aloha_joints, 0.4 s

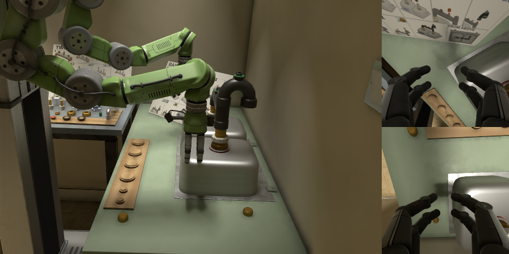R joints -7 -23 74 53 132 131 50, 471 -149 165, 0 0 -100, 1 100 0, 26, tips 18 -23 146, 18 19 146, -18 19 146, -18 -19 146. L joints 30 -17 71 53 128 137 -116, 438 404 185, 0 0 -100, 83 -56 0, 58, tips 19 37 146, 18 -37 146, -18 -37 147, -18 37 147. Torso joints 724. Base. Camera 424 -1051 637, 4 92 -38, 100 -2 5
[0.525, -0.292, 1.241, 0.926, 2.242, 2.388, -2.018, 0.46, 0.019, 0.037, 0.146, 0.018, -0.037, 0.146, -0.018, -0.037, 0.147, -0.018, 0.037, 0.147, -0.122, -0.399, 1.286, 0.933, 2.305, 2.293, 0.871, 0.20, 0.018, -0.023, 0.146, 0.018, 0.019, 0.146, -0.018, 0.019, 0.146, -0.018, -0.019, 0.146, 0.724, 0.000, 0.000, 0.000]

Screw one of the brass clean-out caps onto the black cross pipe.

[0.525, -0.292, 1.241, 0.926, 2.242, 2.388, -2.018, 0.46, 0.019, 0.037, 0.146, 0.018, -0.037, 0.146, -0.018, -0.038, 0.147, -0.018, 0.037, 0.147, -0.125, -0.396, 1.284, 0.932, 2.305, 2.294, 0.874, 0.22, 0.018, -0.022, 0.146, 0.018, 0.022, 0.147, -0.018, 0.022, 0.147, -0.018, -0.022, 0.147, 0.724, 0.000, 0.000, 0.000]
